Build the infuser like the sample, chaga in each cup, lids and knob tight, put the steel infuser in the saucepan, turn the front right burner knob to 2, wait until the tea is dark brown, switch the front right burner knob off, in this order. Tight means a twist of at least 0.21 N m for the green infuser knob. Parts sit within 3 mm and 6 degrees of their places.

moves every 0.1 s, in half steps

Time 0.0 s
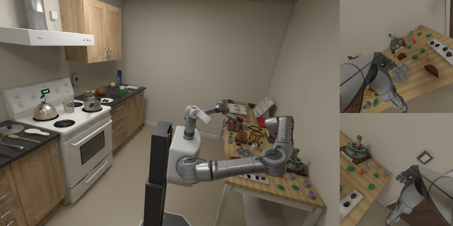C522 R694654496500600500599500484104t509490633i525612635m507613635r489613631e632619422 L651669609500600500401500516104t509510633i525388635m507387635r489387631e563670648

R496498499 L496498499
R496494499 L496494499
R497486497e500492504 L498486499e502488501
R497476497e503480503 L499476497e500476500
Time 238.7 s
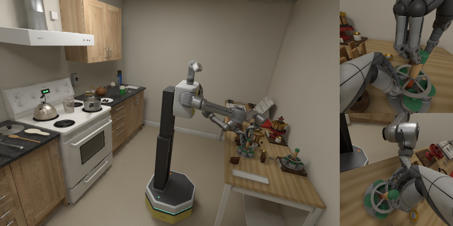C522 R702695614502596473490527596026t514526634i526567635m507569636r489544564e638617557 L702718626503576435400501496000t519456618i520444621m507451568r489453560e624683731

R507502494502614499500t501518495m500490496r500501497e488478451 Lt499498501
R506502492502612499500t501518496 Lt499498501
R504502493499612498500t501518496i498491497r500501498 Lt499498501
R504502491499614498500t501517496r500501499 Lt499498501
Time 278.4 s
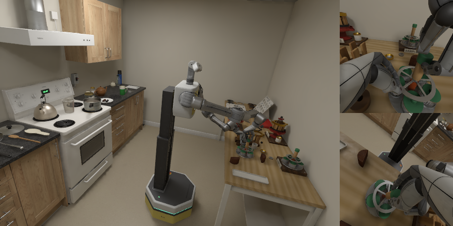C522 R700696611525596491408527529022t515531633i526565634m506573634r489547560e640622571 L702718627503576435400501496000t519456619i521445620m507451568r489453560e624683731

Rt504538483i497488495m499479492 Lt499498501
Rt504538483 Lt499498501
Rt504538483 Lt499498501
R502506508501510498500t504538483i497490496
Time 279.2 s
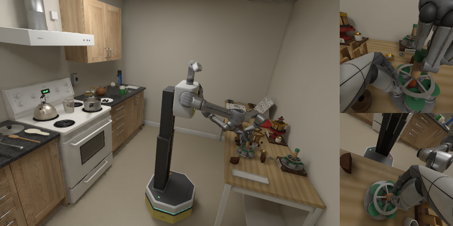C522 R700696612522596484422527556011t517537632i523556630m507572634r489547560e639623566 L702718627503576435400501496000t519456618i521445620m507451568r489453560e624683732

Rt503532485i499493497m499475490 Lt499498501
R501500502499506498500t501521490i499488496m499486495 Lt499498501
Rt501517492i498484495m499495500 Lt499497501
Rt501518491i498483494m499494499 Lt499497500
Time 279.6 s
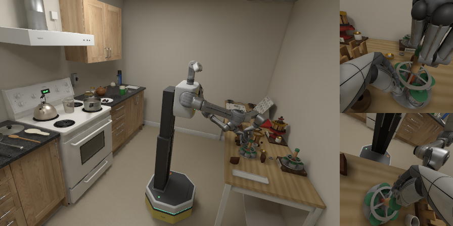C522 R700697613521596482427527563000t520554627i525561634m506552629r489547560e639624564 L702719627503576435400501496000t519457619i521445620m507451568r489453560e624683731

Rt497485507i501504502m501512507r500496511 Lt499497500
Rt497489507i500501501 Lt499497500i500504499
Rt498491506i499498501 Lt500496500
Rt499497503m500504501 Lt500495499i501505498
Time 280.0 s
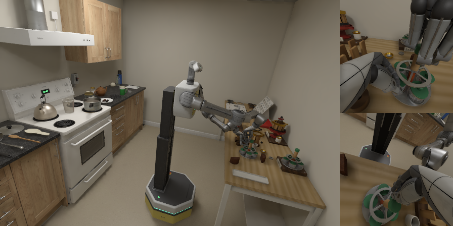C522 R700697612521596483427527563000t518546633i525561635m507564635r489543571e638624564 L702720626503576435400501496000t519457620i520445621m507451568r489453560e623684730

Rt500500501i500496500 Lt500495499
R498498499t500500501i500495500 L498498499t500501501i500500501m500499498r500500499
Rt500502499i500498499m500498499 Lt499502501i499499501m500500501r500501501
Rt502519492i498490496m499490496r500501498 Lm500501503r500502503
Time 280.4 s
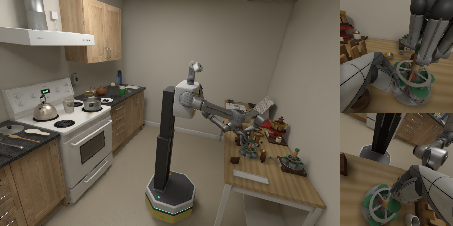C522 R700697612521596482427527563000t518547634i526558635m507563634r489543571e638624564 L702720626503576435400500496000t518459621i520445622m507451568r489454560e623684731

Rt504533483i496484492m499483492r500500497 Lm500502505r500502504
Rt505536478i495480490m499483491r500500497 Lr500501503
R496496499t507531481i495481491m499489494r500500498 L498500501r500500502
R492482500t503512491i497491495m500504501r500501500 L497498503t499503500i499495501m500500502r500501503
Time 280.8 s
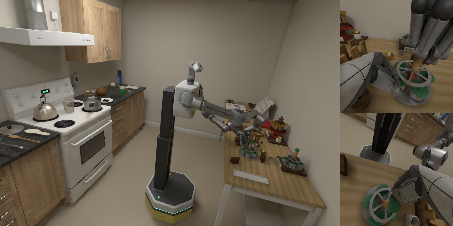C522 R700697612521596482427527563000t520556631i523562636m505546626r489543568e638623564 L702720626503576435400500496000t518459621i520444622m507453572r489455564e623683731

R488466501t497482501i503508499m501523507r500500502 L495494505t498509501i498487501m500502504r500501505
R490456501t494464503i505519500m501534508r500500504 L495484505t498512501i498483501m499500507r500501506
R498454499500506500500t494464504i502520501m501527506 L495476505t498510500
R512460497503528503500t496478502 L495470505m500499504
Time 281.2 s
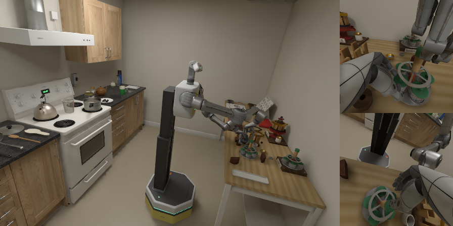C522 R700687613520596482430527566043t514522633i527582636m507580635r489544571e639619561 L701717628503576435400500496015t516471622i518426624m507453579r489456571e623682733

R520472498506548507500t499493500 L496464507i500499500r500500501
R520486497508558508500t500499500i499500500e499498498 L500452516504504499500m500500501
R515494496509560504500e494502479 L502436531510508497500
R511496495509560502500e491506469 L504418551515514496500
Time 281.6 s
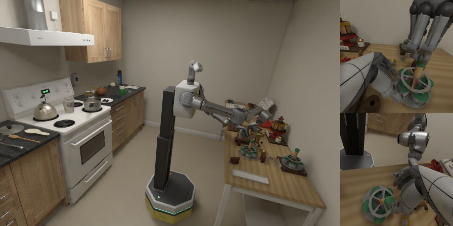C522 R704685613509598481458521589047t513519633i526583636m507581636r489544572e638618558 L702707632502578438400502499017t516472622i518426624m507453580r489456571e628676739

R509498493509558502500e488508466 L504408567521518494500
R509498495511558501500t500501501i500499499 L507404577523520494500
R507498494510560499500 L508406579523520494500e540370576
R506498492510560497500 L508406579524520495500e532364568
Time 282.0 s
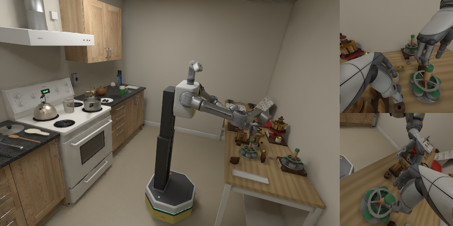C522 R706684612499599486507514599046t513519634i526582635m507581636r489544572e635619549 L704686651498588453401506515017t516472622i518426624m507453580r489456571e636652756

R504498493510558497500 L508406579526522495500
R502500493510558497500 L508408579526522495500
R502498493509560495500 L508406579523520494500
R501498496509558493500 L508406579523520494500
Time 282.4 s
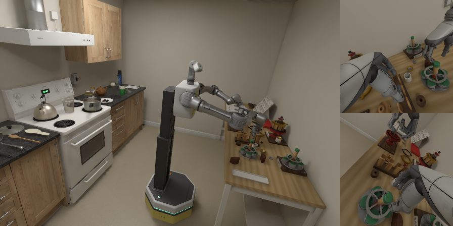C522 R708684611496600493545508589046t513520634i526582635m507581636r489544572e630620539 L705669667497595468404506529017t516472622i518426624m507453580r489456571e637624768

R499498496509558493500 L508406579524520495500
R496500495509558493500 L507408577524520495500
R496500495506554492500 L507408577525520493500
R498500499505532495500 L506410575523518494500
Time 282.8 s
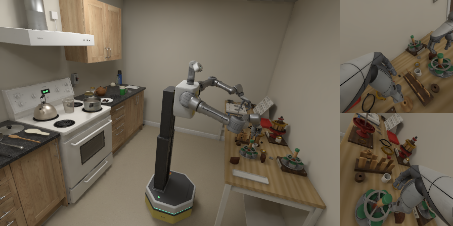C522 R708684611500600500580500560046t513520634i526582635m507581636r489544572e626625533 L708647687498599488411504546017t516472622i518426624m507453580r489456571e631601775

Re501504502 L505416571522518496500
L504432557518514497500
R498498499500500500500 L501452539513510496500
L499474519508506498500
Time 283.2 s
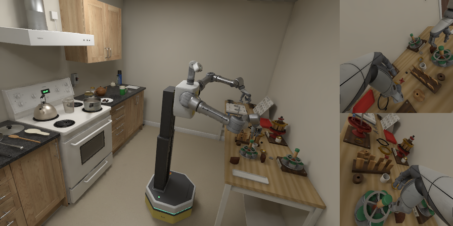C522 R708684611500600500581500559046t513520634i526582635m507581636r489544572e626625532 L709635699500600499416501554017t516472622i518426624m507453580r489456571e625590777

hold
hold
hold
hold
R496498499
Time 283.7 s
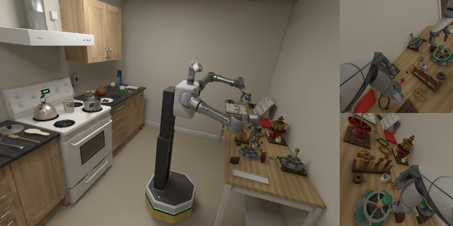C522 R708684611500600500581500559046t513520634i526582635m507581636r489544572e626625532 L709634699500600500416500554017t516472622i518426624m507453580r489456571e625589777

R493498498
hold
hold
hold
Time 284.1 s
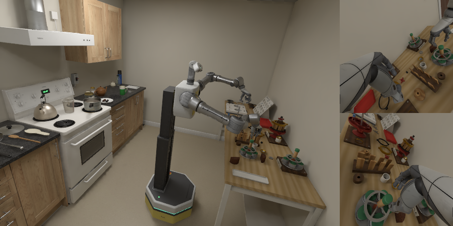C522 R708684611500600500581500559046t513520634i526582635m507581636r489544572e625625532 L709634699500600500416500554017t516472622i518426624m507453580r489456571e625589777

R498514499500492500500t500503500i500498500m500498500
R498528499500486500500t501505500i500495500m500495500
R499534498500484500500t501505500m500495500
R499532498500482500500t501505500i500495500m500495500
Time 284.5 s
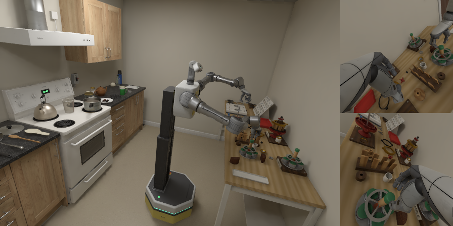C522 R708689611500600500577500564039t514523634i526578635m507578636r489544572e626627533 L709634699500600500416500554017t516472622i518426624m507453580r489456571e625589777

R498532499500482500500t501505500i500496500m500495500
R498528499499484498500t501505500i500495500m500495500
R498516499499490498500t500500499i500495500m500495500
R498506499t500501500i500495500m500495500
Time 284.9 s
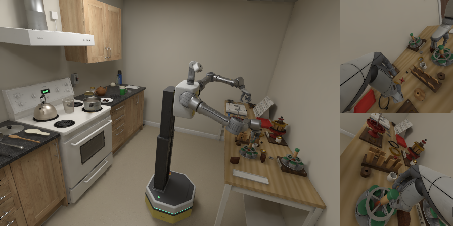C522 R708696610500600500568500574029t514526635i526572635m507571636r489544572e626628534 L709634699500600500416500554017t516472622i518426624m507453580r489456571e625589777

Ri500495500m500495500
Ri500495500m500494500
Ri500501500m500497500
Rt502516496i499495498m500495497r500500498
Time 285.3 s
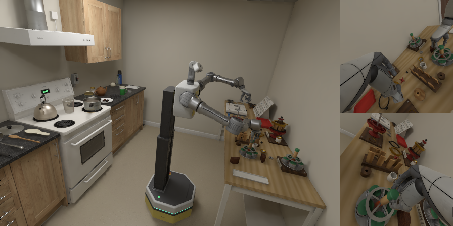C522 R708696611500600500568500574027t514525635i526569636m507566636r489544571e626628534 L709634700500600500416500554017t516472622i518426624m507453580r489456571e625589777

Rt503529491i498488496m500489494r500500497
Rt503530491i498487496m499488494r500500497
Rt502526492m499489495r500500497
Rt502526492r500500497
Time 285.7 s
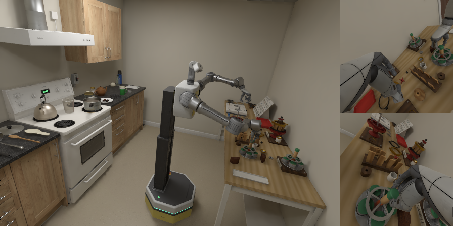C522 R708696610500600500568500574023t515528634i526568635m506565635r489544567e626629534 L709634699500600500416500554017t516472622i518426624m507453580r489456571e625589777

Rt502527492m500489495r500500497
Rt502527491i498486495r500501497
R496498501t502528491r500501497
R496502501500502500500t502529490i497486495m499488494r500501497
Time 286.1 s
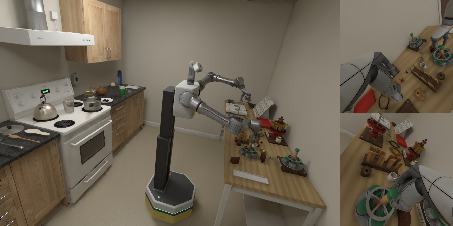C522 R708696610500600500568500573022t515528634i527568635m507565635r489545563e626629534 L709634699500600500416500554017t516472622i518426624m507453580r489456571e625589777

R496502499500510500500t503529490r500501497
R498500499500520500500t503531489i497485495m500487494
R498500499500526500500t503534487i497482494m500486494r500501498
R498500499500526500500t503534486m500486493r500501499
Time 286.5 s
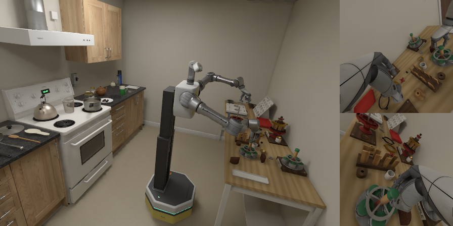C522 R708696611500600500578500563022t515529634i526568635m507565635r489546560e625631534 L709634699500600500416500554017t516472622i518426624m507453580r489456571e625589777

R497500497500518500500t503534487
Rt503534487i496481493m499485493
Rt503533487
Rt503534487
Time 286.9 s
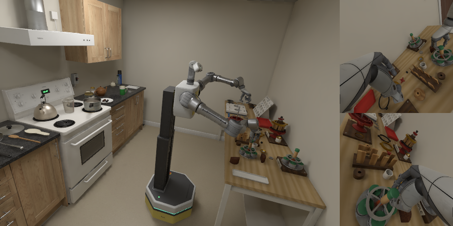C522 R708696611500600500581500559022t515529634i526569635m506565635r489546560e624633534 L709634699500600500416500554017t516472622i518426624m507453580r489456571e625589777

Rt503534487
Rt503533487
R498496499t503533487
R498492499t502533487
R498486499t502533487
R498476499t502533487e506480500
R491452496t502533487
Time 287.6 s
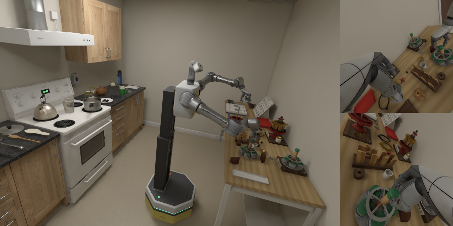C522 R708695610500600500581500558022t515529634i525569636m506565635r489546560e625631534 L709634699500600500416500554017t516472622i518426624m507453580r489456571e625589777

R481426491t502533487
R458406476t502533487
R437400461t502533487
R425404455t502533487
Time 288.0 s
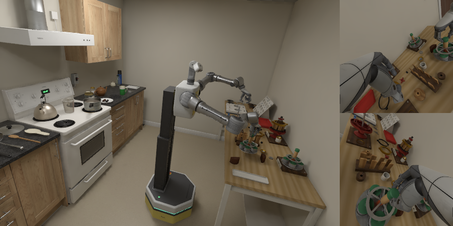C522 R703680607501600500581500558022t515529634i525569636m506565635r489546560e621622524 L709634700500600500416500554017t516472622i518426624m507453580r489456571e625589777

R420410450t501533487m500486493e454438434
R417414448t501533487e449436435
R418416450t501533487e446440442
R418416450t501533487e441438444
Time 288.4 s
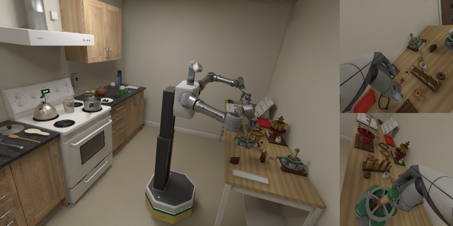C522 R684660595501600500581499558022t515529634i525569636m506565635r489546560e609610509 L709634699500600500416500554017t516472622i518426624m507453580r489456571e625590777

R415418449t501533487
R417418448t501533487
R420420452t501533487
R435434460t501533487
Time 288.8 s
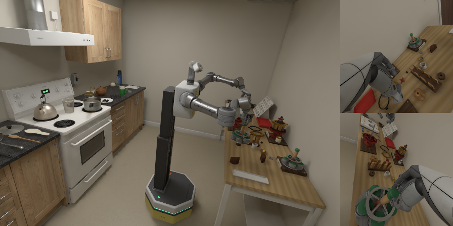C522 R666643585501600500581499558022t515529634i525569636m506565635r489546560e592597498 L709634699500600500416500554017t516472622i518426624m507453580r489456571e625590777

R453452472t501533487
R475472486t500533487i497480492
R493488496t500533487
Rt500533487
